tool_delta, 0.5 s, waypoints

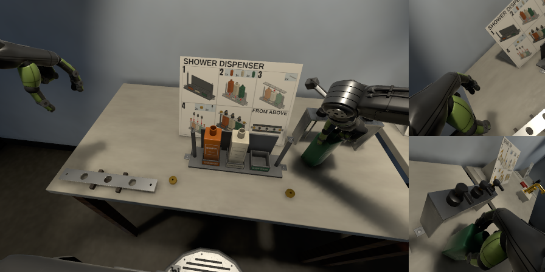R 395 439 357, 1 100 -1, 94 -1 34, 46, tips 15 15 125, 24 76 125, 6 77 125, -9 39 59, -21 40 54. L -330 261 342, 0 100 0, -29 0 -96, 64, tips 15 -7 125, 24 -86 126, 7 -86 126, -10 -41 66, -21 -39 60. Base. Head 7 50. Camera 570, 0 77 64, 100 0 0

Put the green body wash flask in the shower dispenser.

R474465460500500500485t502525495i499487498m500487496r499501497l500502497 L500500500500500500501t500501500i500500500m500499500r500500500l500500500 B500500500
